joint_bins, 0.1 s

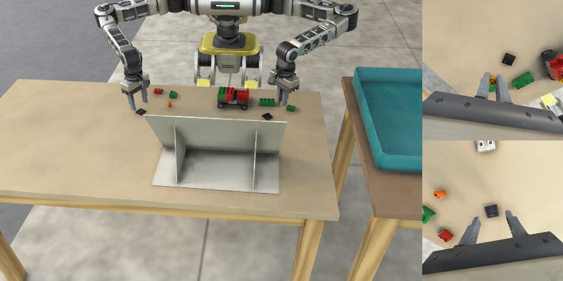R joints 80 66 -92 104 -97 80 -20, 420 -324 46, 0 0 -100, 86 -52 0, 56. L joints 94 56 -103 109 -91 81 5, 421 246 88, 0 0 -100, -74 -67 0, 14. Torso joints 301. Base. Camera 1658 146 948, -75 -11 -65, -12 99 -3

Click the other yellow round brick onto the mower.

128 128 128 128 128 128 128 129 128 118 130 137 127 130 174 1 128 128 128 128
